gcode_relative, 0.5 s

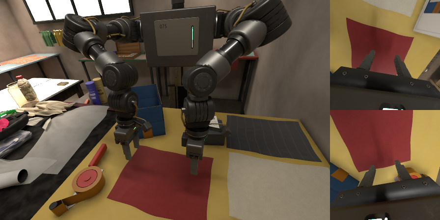R 594 -116 925, 11 -1 -99, 99 -8 11, 56. L 614 120 919, 11 -1 -99, 99 -8 11, 56. Base. Camera 961 124 1366, -81 -21 -54, -20 98 -8

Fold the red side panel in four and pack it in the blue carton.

T1 G91 G1 X-1.4 Y-0.7 Z-67.3 A0.3 B5.5 C0.1 S55.8
T2 G91 G1 X-1.1 Y-0.7 Z-62.2 A0.3 B5.4 C0.1 S55.6
